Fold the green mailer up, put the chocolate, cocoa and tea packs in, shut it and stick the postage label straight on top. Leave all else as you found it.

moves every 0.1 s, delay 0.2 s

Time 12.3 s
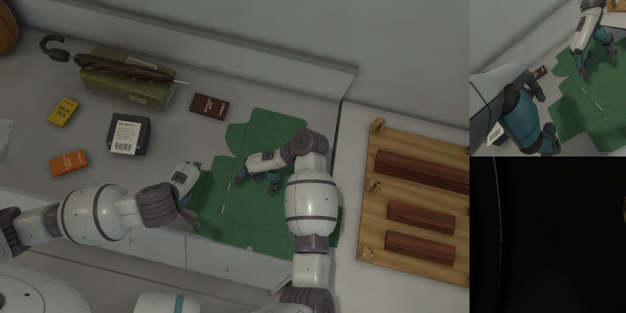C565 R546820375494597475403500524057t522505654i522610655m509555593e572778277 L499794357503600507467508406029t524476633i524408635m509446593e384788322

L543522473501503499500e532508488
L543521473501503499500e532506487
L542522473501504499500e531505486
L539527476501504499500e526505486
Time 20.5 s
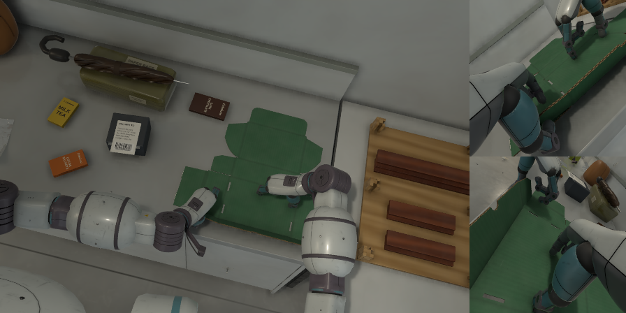C565 R566829369500600501407500536056t521506654i521612654m508554593e578778254 L510828360511598518445521419019t524470633i526415634m509446591e373770340

Rt501495500i500493501 L514497512499519500500t500502500i500504500
Ri501493501 L515497511499519500500t500497499i500502499
L516496509499519499500t500490497i501506497m500500497
Rt502495499 L517496507499519499500t501483495i502513494m500501496e508469522
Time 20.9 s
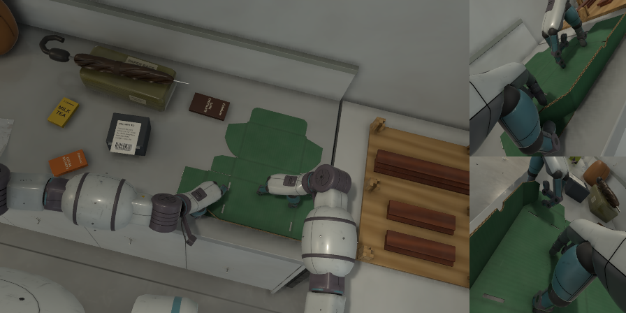C565 R566829369500600501407500536056t521506654i521612655m508554593e578778254 L514826364514598514425520437020t524473634i526419635m509446593e372760348

R502514498t501495499 L517497505499519500500t502479493i503516492e513466523
Ri500493500 L518497504499519500500t502485495i502511495m500500496e517464523
L519498502499518500500t501489497i501507499m500500496e521461522
Rt501495500i500492501 L519498501499518499500t501494498i501505500m500500496
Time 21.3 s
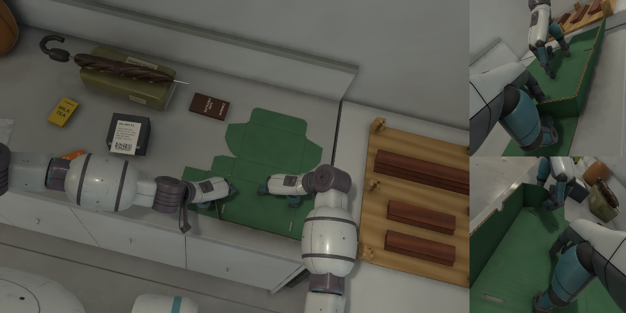C565 R566829369500600501407499536057t521506653i522612655m508554593e578779254 L520825366518598510411520459000t525457629i528432629m509446589e377747357

Rt502495500i501492501 L519498499499519499500t501496500i500503501m500500496
L520499496498518500500t501500500i499499501m500500496
L515500497499512500500t501504501i499495502m500500496
Rt502497500 Lt501504501i499495502m500500496
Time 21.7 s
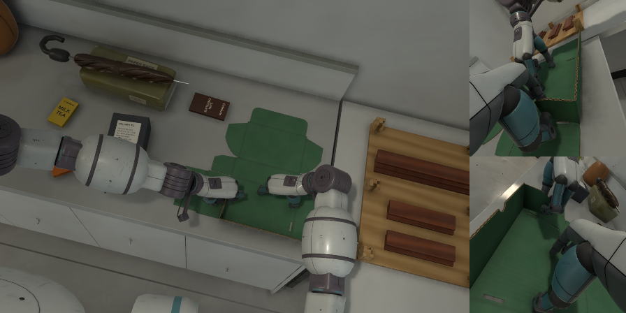C565 R566829369500600501407499536058t521504653i521611655m508554593e577779254 L527824365520598504403521485000t524457631i528432632m509446584e389728366

Rt501497500 Lm500499500
Rt501497500 Lt500500502i499496502m500502510
R501501501500500500500 L501501501t500501501i499494501m500502510
Ri502492500 Lt500501501m500500509
